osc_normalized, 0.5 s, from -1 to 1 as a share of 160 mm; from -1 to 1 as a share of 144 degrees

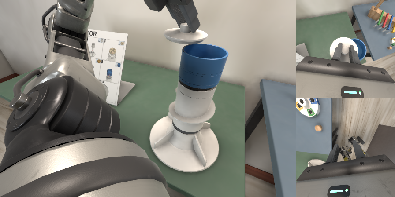R 389 -204 242, -1 0 -100, -54 -84 1, 43. L 306 339 354, 67 7 -74, 11 -99 0, 23. Base. Head 63 38. Camera 79 77 420, 36 70 -62, 89 -45 0

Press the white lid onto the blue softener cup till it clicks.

[0.000, 0.000, 0.000, 0.000, 0.000, 0.000, 0.21, 0.123, -0.251, -0.072, 0.000, 0.000, 0.000, 0.68, 0.000, 0.000, 0.000, 0.000, 0.000]
